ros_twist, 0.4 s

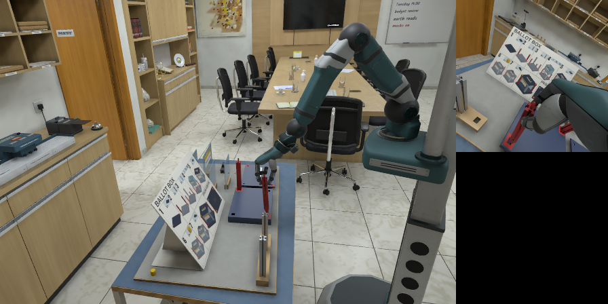R 450 358 216, -9 20 -98, 91 41 0, 7, tips 16 31 125, 15 62 126, 7 44 67. Base. Camera -14 1274 807, 52 -75 -41, -83 -55 -4

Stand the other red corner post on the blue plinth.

twist: {linear: {x: 0.000, y: 0.000, z: -0.013}, angular: {x: 0.00, y: 0.00, z: 0.00}}
gripper: {position: 0.000}
thumb: {thumb_x: 0.002, thumb_y: 0.030, thumb_z: -0.011}
index: {index_x: 0.005, index_y: -0.028, index_z: -0.012}
middle: {middle_x: 0.000, middle_y: 0.000, middle_z: 0.003}
cmd_vel: {linear: {x: 0.000, y: 0.000}, angular: {z: 0.000}}
